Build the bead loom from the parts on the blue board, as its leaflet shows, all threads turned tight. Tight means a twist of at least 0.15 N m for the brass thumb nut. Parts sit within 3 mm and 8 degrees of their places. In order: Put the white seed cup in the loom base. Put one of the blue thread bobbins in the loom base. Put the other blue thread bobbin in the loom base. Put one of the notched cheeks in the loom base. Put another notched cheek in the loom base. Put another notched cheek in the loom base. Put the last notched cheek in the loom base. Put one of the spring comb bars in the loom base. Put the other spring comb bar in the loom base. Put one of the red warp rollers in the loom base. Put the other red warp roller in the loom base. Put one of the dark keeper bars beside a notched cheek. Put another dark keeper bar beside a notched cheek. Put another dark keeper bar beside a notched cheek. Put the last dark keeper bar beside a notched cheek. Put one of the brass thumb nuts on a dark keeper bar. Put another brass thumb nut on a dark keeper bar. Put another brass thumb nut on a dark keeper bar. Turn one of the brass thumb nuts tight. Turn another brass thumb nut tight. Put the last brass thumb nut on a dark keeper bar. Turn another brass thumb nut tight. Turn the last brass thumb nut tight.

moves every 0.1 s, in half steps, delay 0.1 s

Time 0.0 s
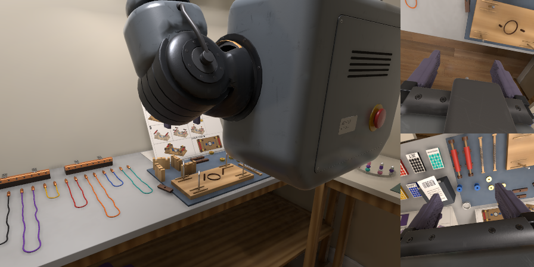C516 R577550518500600500418500443094e630461468 L488551439500600500582500557094e467438376

hold
R500498500 L500498500
R500490500e500490500 L500490500e500490500
R500480500e500480500 L500480500e500480500
R500472500e500470500 L500472500e500472502
R500464500e500464500 L500466500e500464502
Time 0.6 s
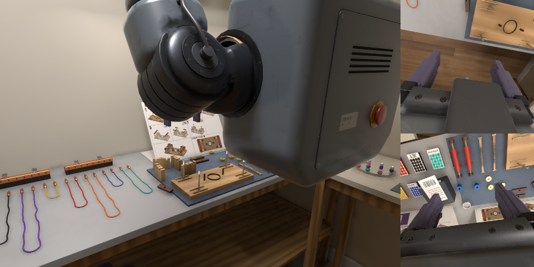C516 R577547518500600500418500443094e630457468 L488548439500600500582500557094e467434376

R500456500e500458500 L500456500e500458500
R500450500e498454498 L500448500e500454496
R500450500e498454498 L500448500e501454494
R500456500e500458500 L500456500e500458498
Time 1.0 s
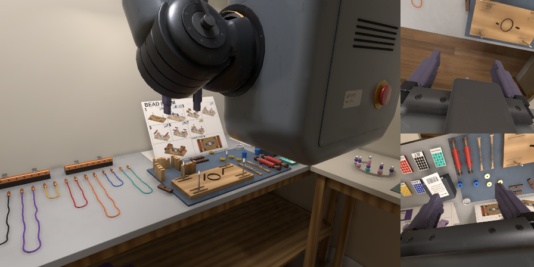C516 R577536518500600500418500443094e630447468 L488538439500600500582500557094e467424375

R500460500e500460500 L500460500e500460500
R500460500e500460500 L500460500e500460500
R500458500e500460500 L500458500e500460500
R500460500e500460500 L500460500e500460502
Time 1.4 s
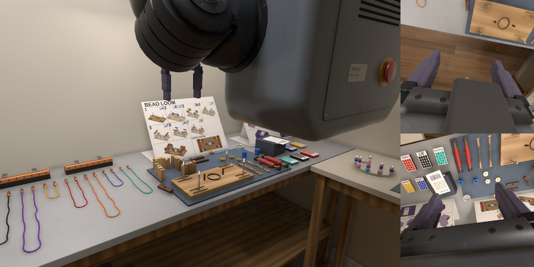C516 R577527518500600500418500443094e630438468 L488528439500600500582500557094e467415375

R500460500e500458500 L500460500e500460500
R500462500e500460500 L500462500e502460502
R500460500e500460500 L500460500e502460500
R500460500e500460500 L500462500e500460500
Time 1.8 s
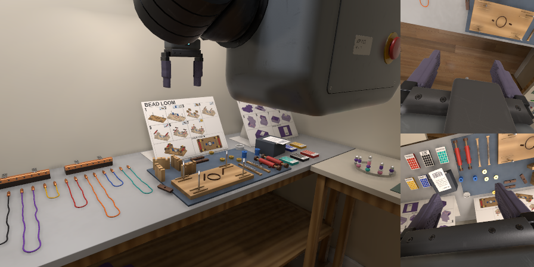C516 R577518518500600500418500443094e630429468 L488519439500600500582500557094e468406375

R500458500e500460500 L500460500e500460500
R500462500e500460502 L500462500e500460502
R500460500e500458500 L500458500e500458500
R500458500e500458500 L500458500e500458500
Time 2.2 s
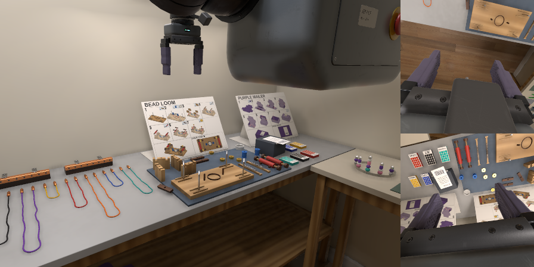C516 R577509518500600500418500443094e630420468 L488511439500600500582500557094e468397375

R500458500e500460500 L500460500e500460500
R500462500e500462500 L500462500e500462502
R500462500e500460500 L500462500e500462500
R500462500e500462500 L500462500e500462500
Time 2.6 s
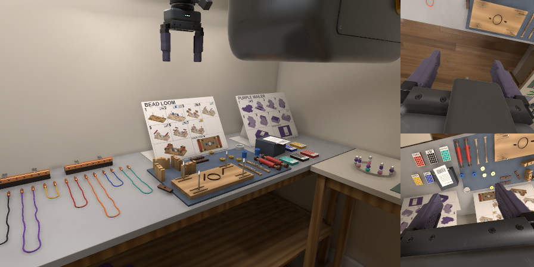C516 R577500518500600500418500443094e630411468 L488501439500600500582500557094e467388375

R500462500e500462500 L500462500e500462500
R500462500e500462500 L500460500e500460500
R500464500e500462502 L500464500e500462502
R500472500e500464504 L500472500e497464506
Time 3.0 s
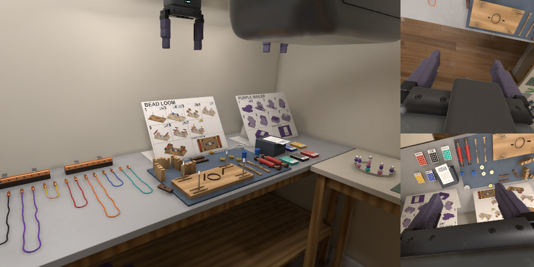C516 R577491518500600500418500443094e630402468 L488493439500600500582500557094e467380375

R500482500e500474504 L500482500e499474508
R500490500 L500490500e500486504
Le500498500
hold
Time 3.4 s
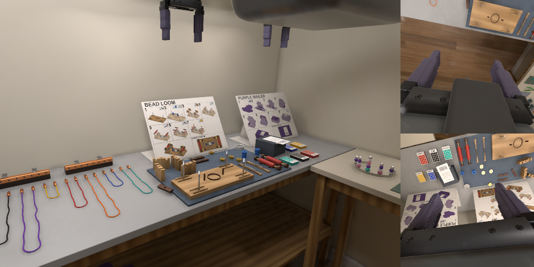C516 R577488518500600500418500443094e630399468 L488490439500600500582500557094e467376376

hold
hold
hold
B504500500
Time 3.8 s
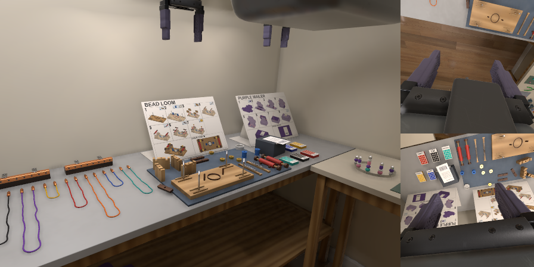C516 R577488518500600500418500443094e630399468 L488489439500600500582500557094e467376376

B515501500
B529502500
B542503500
B551504500
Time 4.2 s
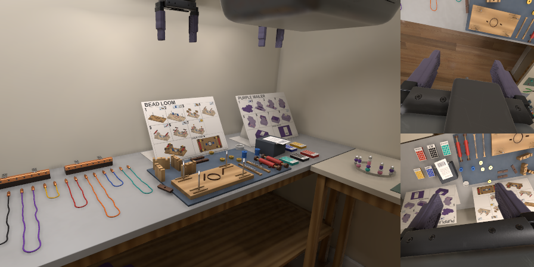C516 R570488527500600500418500443094e623399477 L481490448500600500582500557094e460376385

B556504500
B558504500
B556504500
B549503500
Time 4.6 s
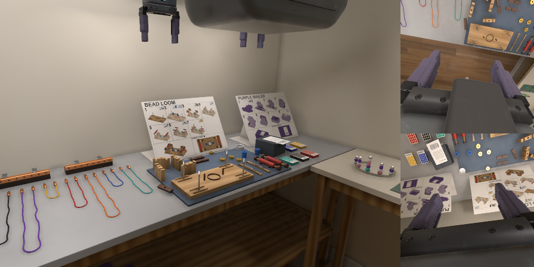C516 R554488547500600500418500443094e607399497 L465489468500600500582500557094e444376405

B539502500
B527502500
B513501500
hold
